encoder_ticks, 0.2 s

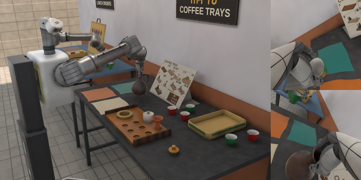R joints 104 21 -103 73 108 -30 8, 736 138 200, 1 -1 -100, 51 86 0, 33, tips 14 24 134, 26 73 135, 6 75 135, -11 47 60. L joints 70 88 -68 98 -106 58 -134, 638 427 243, 1 0 -100, -98 -21 0, 49, tips 13 -17 134, 26 -82 135, 7 -83 135, -11 -47 60. Torso joints 725. Base. Camera -334 -1502 828, 50 79 -36, 84 -54 -4
3227,2292,874,2876,3276,1704,2143,33,14,24,134,26,73,135,6,75,135,-11,47,60,2846,3052,1276,3163,837,2711,526,49,13,-17,134,26,-82,135,7,-83,135,-11,-47,60,725,0,0,2048

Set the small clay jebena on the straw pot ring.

3243,2329,878,2934,3274,1704,2141,18,15,49,127,24,60,131,6,63,131,-11,47,60,2847,3053,1277,3164,837,2711,527,35,16,-27,133,25,-77,135,7,-78,134,-11,-47,60,725,0,0,2048
